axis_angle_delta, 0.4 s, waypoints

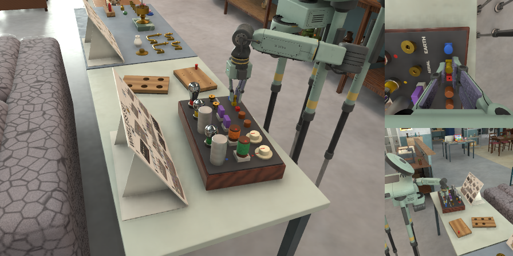R 524 158 108, 0 0 -100, -99 14 0, 12. Base. Camera 1056 1072 727, -29 -75 -60, -94 34 3

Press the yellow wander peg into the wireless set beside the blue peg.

position: 0.0 0.0 -0.1; gripper: 0.6
base: 0.0 0.0 0.0
